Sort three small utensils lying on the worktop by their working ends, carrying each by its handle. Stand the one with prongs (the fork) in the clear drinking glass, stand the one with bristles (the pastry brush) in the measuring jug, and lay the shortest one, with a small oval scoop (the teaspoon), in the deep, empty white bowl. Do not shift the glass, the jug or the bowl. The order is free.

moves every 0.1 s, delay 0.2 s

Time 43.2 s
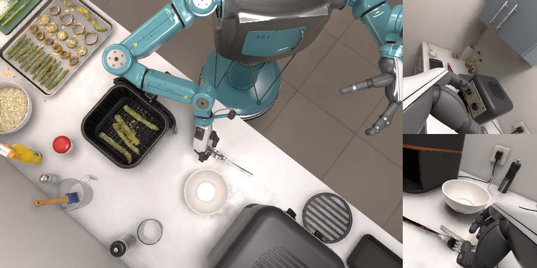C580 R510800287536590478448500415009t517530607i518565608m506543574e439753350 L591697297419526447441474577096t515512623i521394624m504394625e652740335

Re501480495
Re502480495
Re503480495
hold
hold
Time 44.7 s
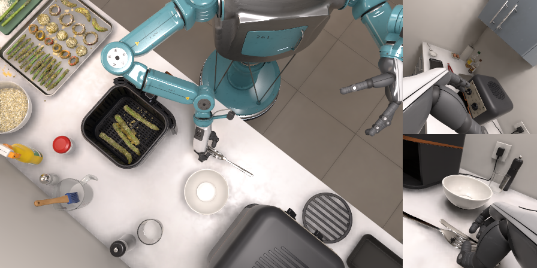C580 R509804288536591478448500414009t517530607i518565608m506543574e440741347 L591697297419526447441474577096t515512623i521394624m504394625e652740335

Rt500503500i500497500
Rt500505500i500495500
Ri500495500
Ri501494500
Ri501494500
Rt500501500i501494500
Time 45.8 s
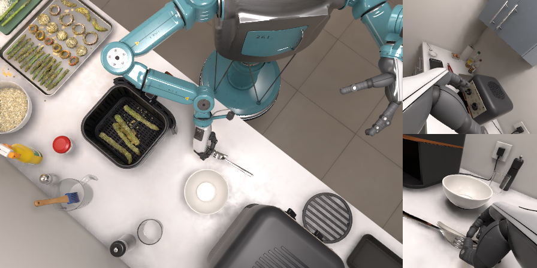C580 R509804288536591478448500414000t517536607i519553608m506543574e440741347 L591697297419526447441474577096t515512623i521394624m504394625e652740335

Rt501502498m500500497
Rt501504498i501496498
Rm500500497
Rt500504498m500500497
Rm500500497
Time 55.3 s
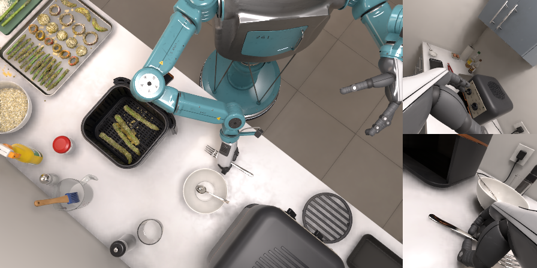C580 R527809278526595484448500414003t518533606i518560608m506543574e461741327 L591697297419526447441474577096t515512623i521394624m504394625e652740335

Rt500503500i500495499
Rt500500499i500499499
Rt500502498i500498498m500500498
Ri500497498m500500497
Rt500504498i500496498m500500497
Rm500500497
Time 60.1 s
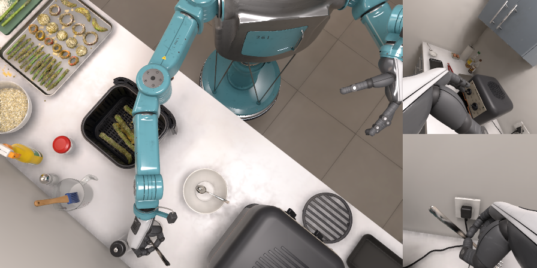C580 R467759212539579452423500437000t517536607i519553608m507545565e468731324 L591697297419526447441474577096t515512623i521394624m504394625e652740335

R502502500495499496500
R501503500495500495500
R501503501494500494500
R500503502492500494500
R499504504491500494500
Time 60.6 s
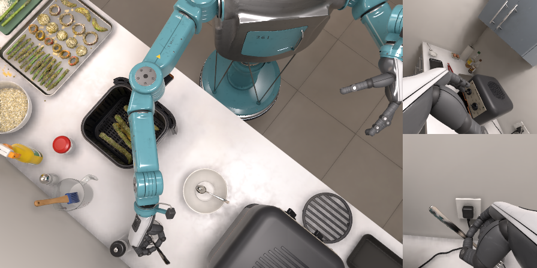C580 R468761212544572446422500437000t517536607i519553608m507545565e463733326 L591697297419526447441474577096t515512623i521394624m504394625e652740335

R499507505491500493500
R498509505491500492500
R497514505492499493500
R497519504494499494500
R498524502e497510502
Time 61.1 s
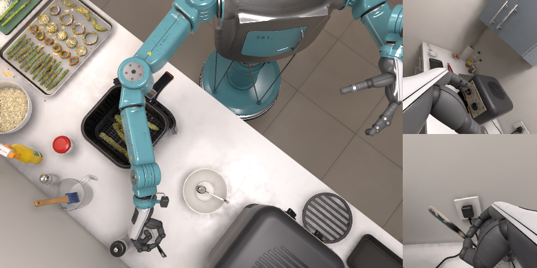C580 R468763214551558436422500437000t517536607i519553608m507545565e454738332 L591697297419526447441474577096t515512623i521394624m504394625e652740335

R499526500499500499500e501509500
R500525499e503510498
R500522499e503510499
R499518499e503508498
R500514500
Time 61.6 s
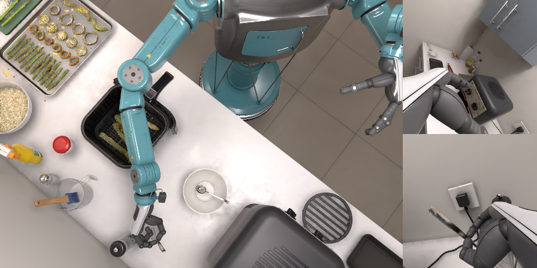C580 R467776214554552434423500437000t517536607i519553608m507545565e452744334 L591697297419526447441474577096t515512623i521394624m504394625e652740335

R500512500
R500508500
R500505500t500501500i500499500
R500502500t500499500i500501500
Rt500498500i500502500
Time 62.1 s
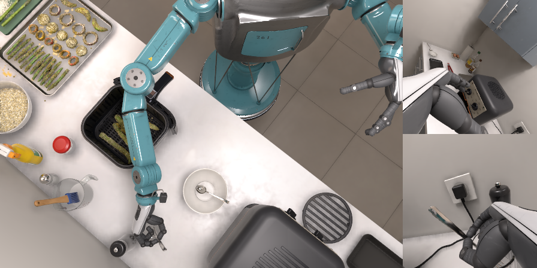C580 R467782214554552434423500437000t517536607i519553608m507545565e453748333 L591697297419526447441474577096t515512623i521394624m504394625e652740335

Rt500498500i500503500
Rt500497500
Rt500493501i499509500m500499504
Rt500493500i499511500m500500506
Rt500496499m500500506
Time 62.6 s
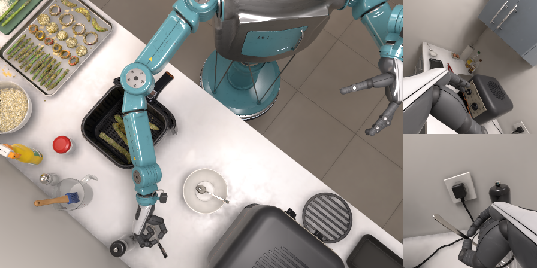C580 R467782214554552434423500437002t517533607i519556608m507544565e453748333 L591697297419526447441474577096t515512623i521394624m504394625e652740335

Rm499500505
Rt500501500m499499504
hold
Rm500500501
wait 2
R498497504
R496492509
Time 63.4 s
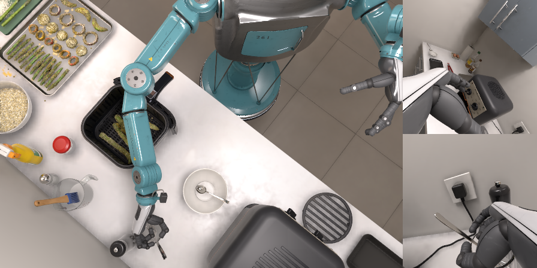C580 R467782214554552434423500437011t517528607i518566608m506543574e453748333 L591697297419526447441474577096t515512623i521394624m504394625e652740335

R494486515
R495481520
R498476526
R501471530
R504468531
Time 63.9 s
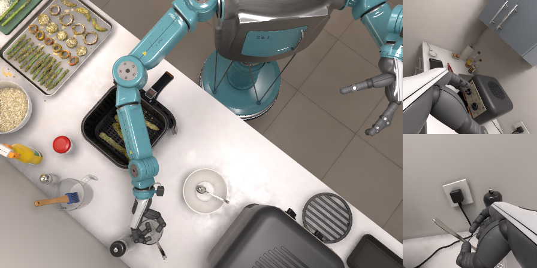C580 R465777220554552434422500437011t517528607i518566608m506543574e447746339 L591697297419526447441474577096t515512623i521394624m504394625e652740335

R508467530
R509471527e486488521
R509475522e490489516
R508482516
R506488511
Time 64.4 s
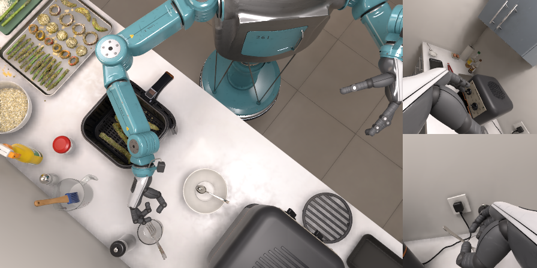C580 R467761235554552433422500437011t517528607i518566608m506543574e436741351 L591697297419526447441474577096t515512623i521394624m504394625e652740335

R503494506
hold
hold
hold
hold
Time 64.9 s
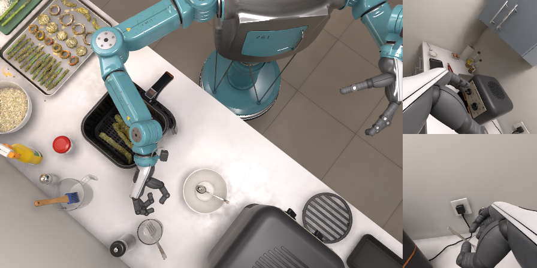C580 R470755241554552434422500437011t517528607i518566608m506543574e434739355 L591697297419526447441474577096t515512623i521394624m504394625e652740335

hold
hold
hold
hold
hold
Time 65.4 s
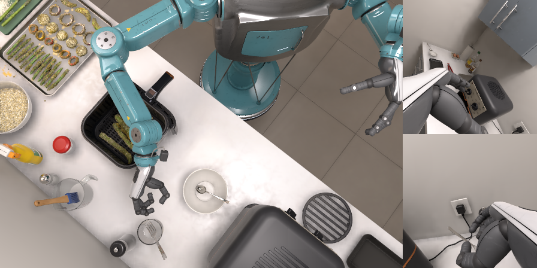C580 R470755240554552434423500437011t517528607i518566608m506543574e434739355 L591697297419526447441474577096t515512623i521394624m504394625e652740335

hold
hold
hold
hold
hold
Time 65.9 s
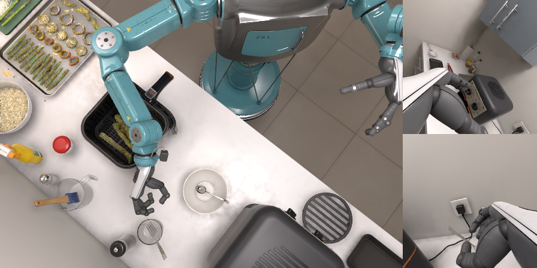C580 R470755240554552434423500437011t517528607i518566608m506543574e434739355 L591697297419526447441474577096t515512623i521394624m504394625e652740335

done
